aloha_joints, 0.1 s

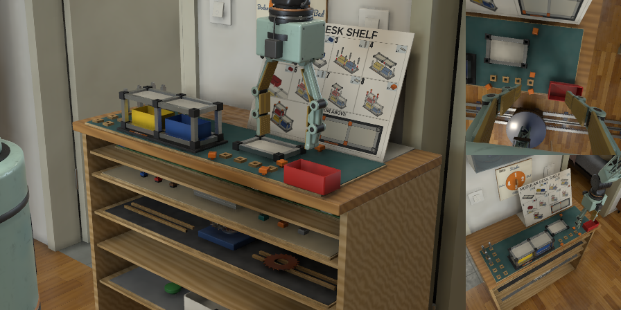R joints 12 39 115 2 27 -13, 706 -138 107, 0 2 -100, -2 -100 -2, 121. Torso joints 162. Camera -450 -1080 558, 69 65 -32, 69 -73 -1
[0.210, 0.680, 2.003, 0.040, 0.465, -0.229, 0.69, 0.162]

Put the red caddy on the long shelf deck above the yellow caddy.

[0.267, 0.706, 1.991, 0.001, 0.447, -0.252, 0.69, 0.162]
